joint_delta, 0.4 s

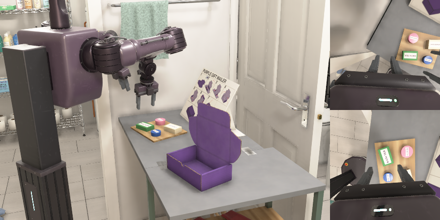R joints 95 15 -110 85 -59 5 92, 520 23 149, 10 21 -97, 94 -35 2, 72. L joints 100 43 -106 100 -70 -10 135, 557 192 207, 32 1 -95, -17 -98 -7, 32. Torso joints 807. Base. Camera -806 -1172 716, 74 60 -32, 62 -79 -4

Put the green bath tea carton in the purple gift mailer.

R438392440314554579324499 L499499500500500499500500 B500500500
